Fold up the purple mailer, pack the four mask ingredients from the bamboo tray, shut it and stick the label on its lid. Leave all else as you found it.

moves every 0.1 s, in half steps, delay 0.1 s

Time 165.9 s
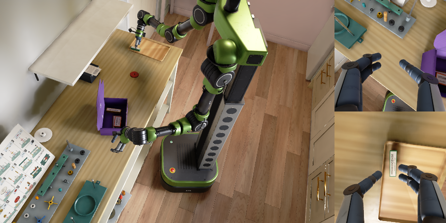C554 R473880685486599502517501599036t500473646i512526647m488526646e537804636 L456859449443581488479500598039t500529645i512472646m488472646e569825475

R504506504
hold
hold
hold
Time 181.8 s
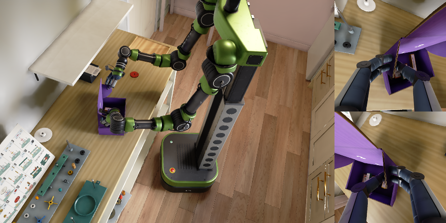C554 R436848546448577464470523592000t500490643i512504644m488505644e545821588 L438848486447578533525477594000t500510643i512497644m488494643e546820471

R503500472478518495500t500524486i500478487m500487494 L503500528524482497500
R505500476484512498500 L501500524m500513494
L501498518
Rt500524485i500475486
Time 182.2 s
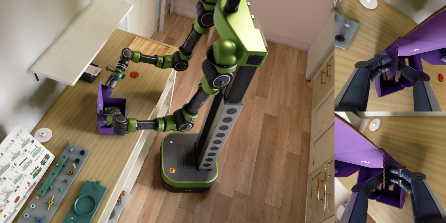C554 R436848543446575462480533592000t500490644i512506644m488505644e548822588 L438848488445575536514466593000t500511643i512495644m488495643e550821472

Lt500475485i500524488m500512495
hold
hold
R514508490498494506500t500520488i500480490m500490496 L516508510502502506500t500479488i500519491m500509496
R526516491498496512500t500517490i500483492m500493497 L528516509502502512500t500483490i500517493m500506497
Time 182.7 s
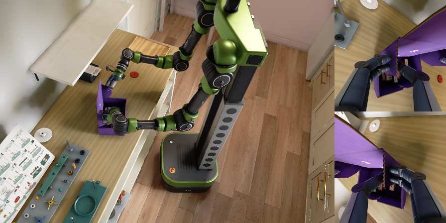C554 R437848543446575462481534592000t500490644i512506644m488506644e550822588 L438848488444575535513466593000t500511644i512494644m488495644e551821473

R542528491497496518500t500515492i500485493m500495498 L544526509501502518500t500485491i500515494m500504498
R552532494497496520500t500514493i500486494m500496499 L552532510501502520500t500486493i500514495m500503499
R556542494497496520500t500512494i500487495m500497500 L556540510501502520500t500488494i500513496m500502500
R552548496497498518500i500487495m500498499 L552546510501502518500t500489494
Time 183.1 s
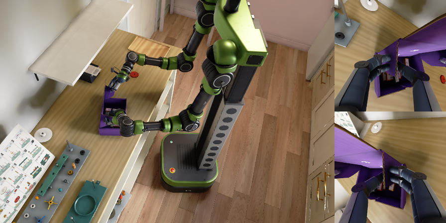C554 R443852543438568461478533592000t500490644i512506644m488507645e560824588 L445852488436569535516467593000t500510643i512493645m488493644e561824475

R548556497499498518500t500511494i500488495m500497499 L548552507499502518500t500490495i500513495
R544562499499498518500t500510495i500488496m500497499 L544558505499502518500
R540566499499498518500 L538564503499502520500t500491495i500513495
R532566499499498518500i500489496m500497499 L532564503499500518500t500491496
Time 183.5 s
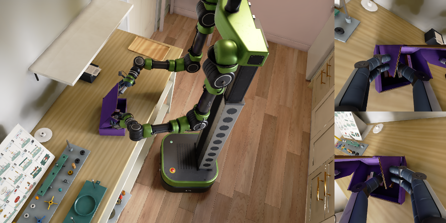C554 R450859543432562461475531592000t500490644i512506644m488508645e568825589 L452859489430562535518469593000t500510643i512493645m488492645e569825477

R522548499 L522548503
R512530498t500509496i500487495 Li500513495m500503499
R506512498 L506512504500502502500t500491496i500513495
hold
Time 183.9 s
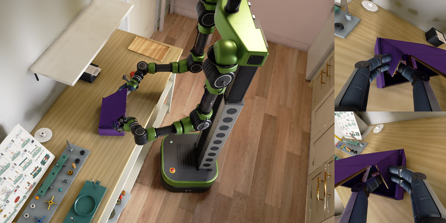C554 R453866544428557461473530592000t500490644i512506644m488508645e573825589 L455866489425557534520470593000t500511643i512494645m488492645e574825478

R502504498500500500500
hold
hold
L502502504498502500500
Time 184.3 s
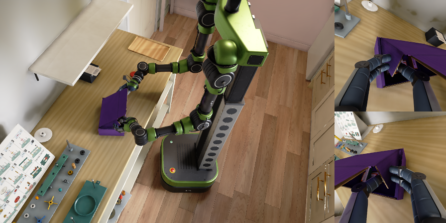C554 R453866544428557461474530592000t500490644i512505644m488508645e573825589 L455866489425557534520470593000t500511643i512494645m488492645e574825478

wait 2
Rt500505498i500494498m500498500
Rt500501500i500499500m500499500
Rt500498500i500501500m500502500
Rt500497500i500503500m500503500
Rt500496500i500504500m500504500
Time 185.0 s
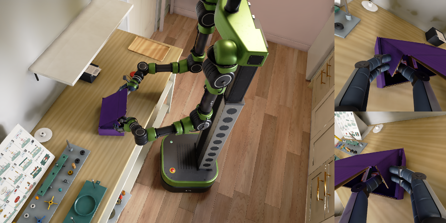C554 R453866544428557461474530592003t500488644i512507644m488509646e573825589 L455866489425557534520471593000t500511643i512494645m488492645e574825478

Rt500492500i500511501m500511500
Rt500488501i500518502m500518500
Rt500489501i500520502m500519500
Rm500515500
